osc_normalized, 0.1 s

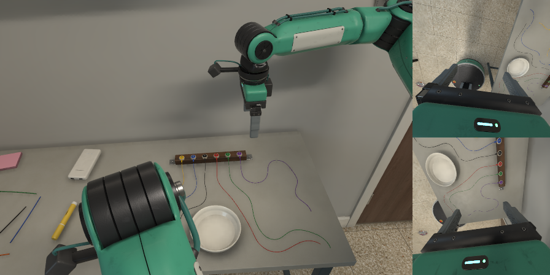R 428 -545 259, 0 0 -100, 0 -100 0, 102. L 616 -119 295, 0 0 -100, 0 -100 0, 110. Camera 540 36 722, 1 -75 -66, -100 4 -6

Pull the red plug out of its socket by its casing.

[0.023, -0.020, -0.025, 0.001, 0.000, -0.084, -0.12, 0.000, 0.000, 0.000, 0.000, 0.000, 0.000, -1.00]
